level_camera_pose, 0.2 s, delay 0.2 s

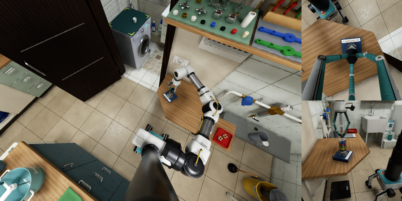R 231 986 507, 0 100 0, 1 0 100, 25, tips 0 -18 198, 17 10 198, -17 10 199. Base. Camera 1963, 0 93 36, 100 0 0
R558747377500600500501500600025t500500500i500500500m500500500 B500500500

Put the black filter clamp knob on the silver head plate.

R558749377500600500501500600011t500515495i477487491m522487491
